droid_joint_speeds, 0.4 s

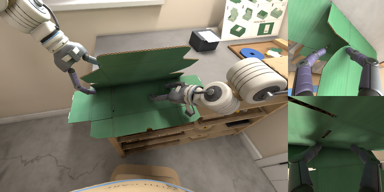R joints 100 30 -107 129 -37 -44 40, 430 -43 15, 60 53 -61, -65 76 2, 70, tips 0 -43 146, 0 43 146. L joints 121 43 -103 106 -65 34 -51, 389 181 84, -5 -44 -89, 84 -50 20, 48, tips 0 32 146, 0 -33 147. Torso joints 389. Base. Head 3 52. Camera 107 5 390, 61 4 -79, 6 -100 0

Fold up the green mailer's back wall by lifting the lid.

[0.00, 0.00, 0.00, 0.00, 0.00, 0.00, 0.00, 0.40, 0.000, 0.000, 0.000, 0.000, 0.000, 0.000, 0.08, -0.38, -0.17, 0.04, -0.09, -0.17, -0.29, 0.61, 0.000, 0.004, 0.001, 0.000, 0.000, 0.000, 0.000, 0.000, 0.000, 0.000, 0.00, 0.00]
